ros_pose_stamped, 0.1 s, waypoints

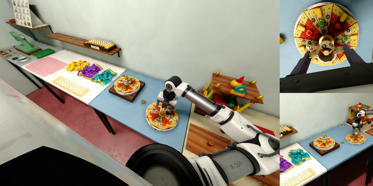R 623 54 907, -1 1 -100, -2 -100 -1, 82. Base. Camera 240 37 1447, 59 31 -74, 47 -88 0
pose: {position: {x: 0.6229, y: 0.0536, z: 0.9074}, orientation: {x: -1.000, y: 0.011, z: 0.004, w: 0.004}}
gripper: {position: 0.0817}
base: {forward: 0.0000, left: 0.0000, turn_left: 0.000}

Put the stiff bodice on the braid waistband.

pose: {position: {x: 0.6229, y: 0.0536, z: 0.9043}, orientation: {x: -1.000, y: 0.017, z: 0.003, w: 0.003}}
gripper: {position: 0.0719}
base: {forward: 0.0000, left: -0.0003, turn_left: 0.000}
